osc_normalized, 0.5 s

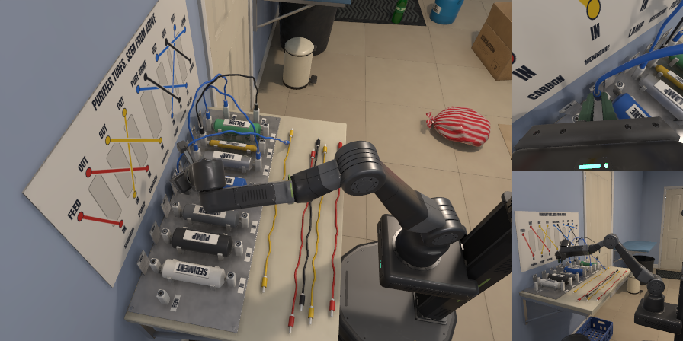R 850 29 136, 57 -40 -72, -57 -82 -1, 13. Base. Camera 512 620 999, 11 -60 -79, -99 -17 0

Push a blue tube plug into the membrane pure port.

[0.008, -0.134, -0.092, -0.017, -0.002, 0.005, 1.00, 0.000, 0.000, 0.000]
